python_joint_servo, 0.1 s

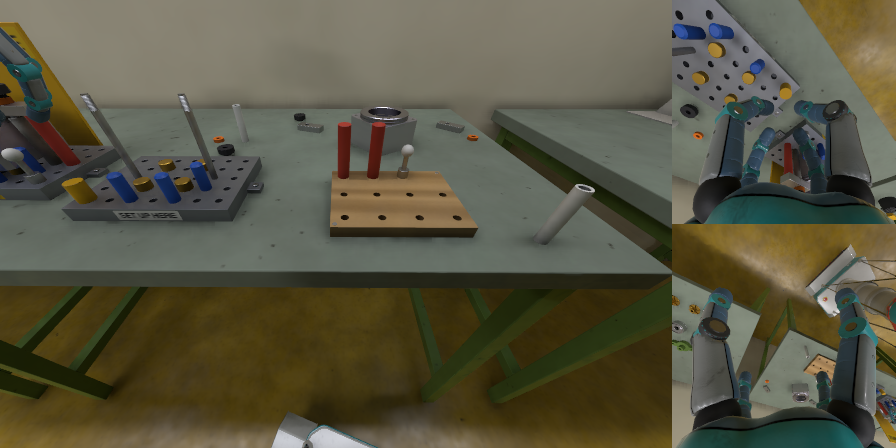R joints 95 104 -57 109 120 -115 -54, 312 -440 1196, 0 -1 -100, 0 100 -1, 126, tips 0 -73 123, 72 0 123, 0 72 123, -72 0 123. L joints 50 112 -57 131 -79 72 -128, 299 444 961, 1 0 -100, -96 -29 -1, 35, tips 0 24 123, 24 0 123, 0 -24 123, -24 0 123. Torso joints 429. Base. Camera 156 26 1029, 71 23 -66, 31 -95 0
right.servo_j([1.658, 1.813, -0.999, 1.911, 2.098, -2.010, -0.948])
right.gripper.move(0.126)
right.move_thumb(0.000, -0.073, 0.123)
right.move_index(0.072, 0.000, 0.123)
right.move_middle(0.000, 0.072, 0.123)
right.move_ring(-0.072, 0.000, 0.123)
left.servo_j([0.881, 1.954, -0.987, 2.282, -1.373, 1.252, -2.240])
left.gripper.move(0.035)
left.move_thumb(0.000, 0.024, 0.123)
left.move_index(0.024, 0.000, 0.123)
left.move_middle(0.000, -0.024, 0.123)
left.move_ring(-0.024, 0.000, 0.123)
torso.move(0.429)
base.move(0.000, 0.000, 0.000)

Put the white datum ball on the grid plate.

right.servo_j([1.658, 1.812, -0.999, 1.910, 2.098, -2.010, -0.948])
left.servo_j([0.964, 1.878, -0.895, 2.269, -1.312, 1.404, -2.111])
